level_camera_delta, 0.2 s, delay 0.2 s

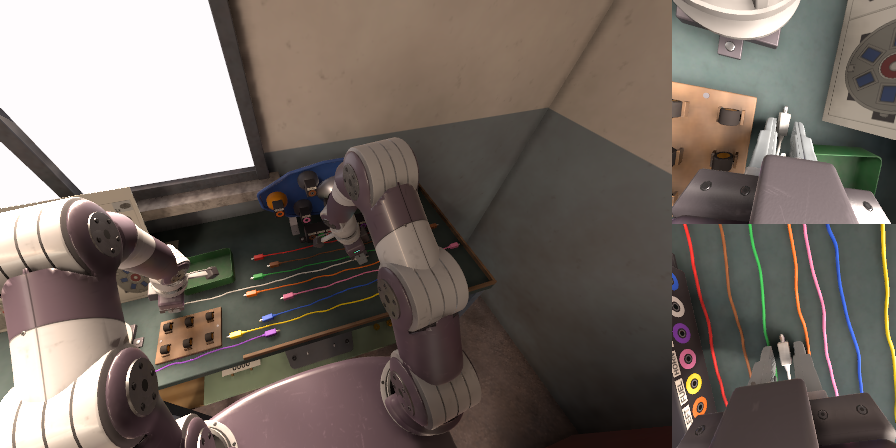R 76 666 462, 33 94 10, 29 0 -96, 25. L -428 661 304, -38 92 5, -29 -17 94, 20. Base. Camera 684, 0 75 66, 100 0 0

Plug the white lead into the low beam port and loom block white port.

R500501500500500500501 L500498500 B500500500
